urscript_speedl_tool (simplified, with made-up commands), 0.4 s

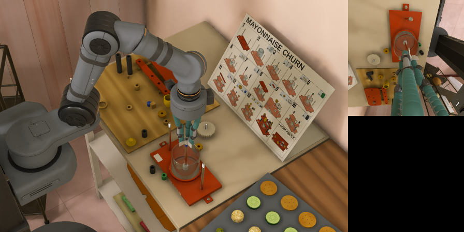R 44 1273 969, 0 100 0, -19 0 -98, 20. Base. Camera 2265, 0 77 64, 100 0 0

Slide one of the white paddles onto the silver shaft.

speedl(in_tool([0.001, 0.000, 0.020, 0.00, 0.00, 0.00]), a=5)
rq_move(225)
set_base([0.000, 0.000, 0.000])
